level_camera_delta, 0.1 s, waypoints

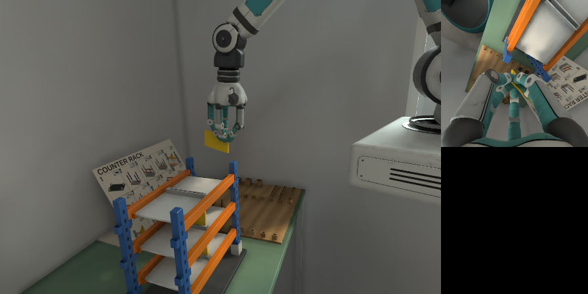R 7 178 756, -8 100 5, -67 -9 74, 9, tips 0 -14 145, 8 -3 147, 8 8 146, -7 10 145, -7 -2 146. Base. Camera 1368, -1 26 96, 100 5 0

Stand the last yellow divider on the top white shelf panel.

R452501399506467504491t501509495i490505494m488486489r507491493l518503488 B501500500
